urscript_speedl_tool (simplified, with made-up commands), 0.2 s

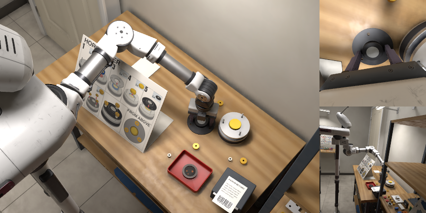R 150 1378 774, 0 100 1, 97 0 -25, 68. Base. Camera 2195, -1 85 52, 100 1 0

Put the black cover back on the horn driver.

speedl(in_tool([0.000, 0.000, 0.000, 0.00, 0.00, -0.02]), a=5)
rq_move(144)
set_base([0.000, 0.000, 0.00])
